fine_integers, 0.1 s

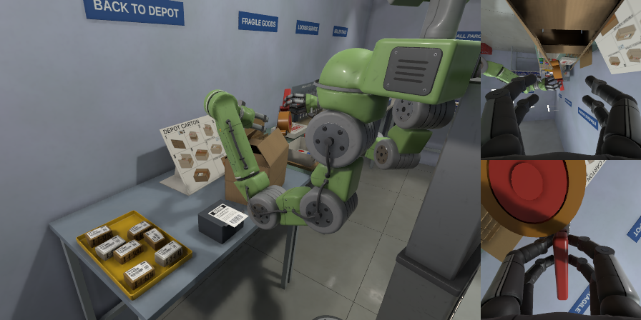R 715 -329 318, 81 56 -18, -23 58 78, 15, tips 18 -16 147, 18 15 147, -18 16 146, -18 -15 146. L 517 67 338, 41 -80 -43, 89 46 0, 76, tips 19 46 147, 18 -46 147, -18 -46 147, -18 46 147. Base. Camera -195 672 614, 72 -56 -41, -61 -79 3
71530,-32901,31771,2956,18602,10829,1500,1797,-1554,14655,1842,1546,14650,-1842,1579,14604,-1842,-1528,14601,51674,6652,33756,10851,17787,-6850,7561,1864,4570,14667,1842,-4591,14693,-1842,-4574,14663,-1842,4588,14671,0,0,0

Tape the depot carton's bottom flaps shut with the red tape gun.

71681,-33624,27450,3740,16706,10927,33,1810,1485,12951,1842,-2602,12053,-1842,-2333,12119,-1842,2363,12103,51682,6646,33754,10834,17779,-6863,7553,1866,4510,14663,1842,-4562,14689,-1842,-4591,14651,-1842,4584,14663,15,20,1
